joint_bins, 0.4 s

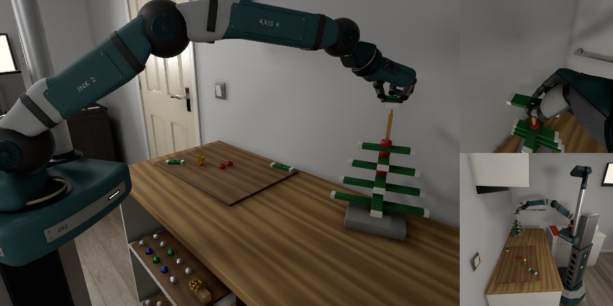R joints -33 50 50 27 57, 727 484 1178, 9 66 -74, 99 -15 -1, 10, tips 15 29 124, 15 64 125, 7 44 64. Torso joints 678. Base. Camera 612 -340 1322, -34 87 -35, 93 35 -4

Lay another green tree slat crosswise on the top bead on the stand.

128 131 128 126 129 0 128 128 128 128 128 128 128 128 128 128 128 128 128
